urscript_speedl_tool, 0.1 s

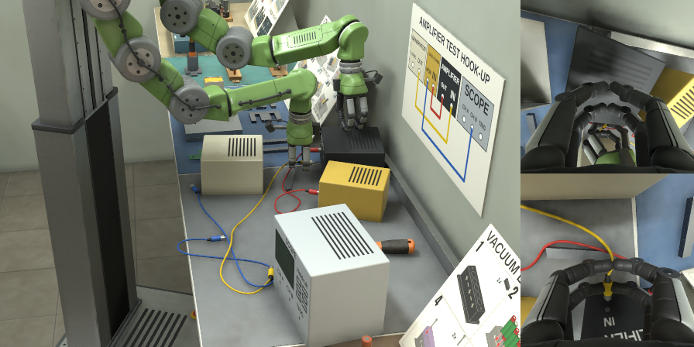R 103 982 1800, 0 99 12, 1 -12 99, 0, tips 18 1 129, 18 14 130, -18 11 130, -18 -10 129. L 249 889 1853, 6 98 -18, 29 -19 -94, 0, tips 18 10 144, 18 -6 145, -18 -7 144, -18 8 144. Base. Camera 1014, 0 49 87, 100 0 0

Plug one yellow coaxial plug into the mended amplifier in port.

speedl(in_tool([0.000, 0.000, 0.000, 0.00, 0.00, 0.00]), a=5) # right
rq_move(255) # right
set_thumb([0.000, 0.000, 0.000]) # right
set_index([0.000, 0.000, 0.000]) # right
set_middle([0.000, 0.000, 0.000]) # right
set_ring([0.000, 0.000, 0.000]) # right
speedl(in_tool([0.000, 0.000, 0.000, 0.00, 0.00, 0.00]), a=5) # left
rq_move(255) # left
set_thumb([0.000, -0.072, -0.023]) # left
set_index([0.000, 0.096, -0.047]) # left
set_middle([0.000, 0.102, -0.045]) # left
set_ring([0.000, -0.103, -0.046]) # left
set_base([0.000, 0.000, 0.00])
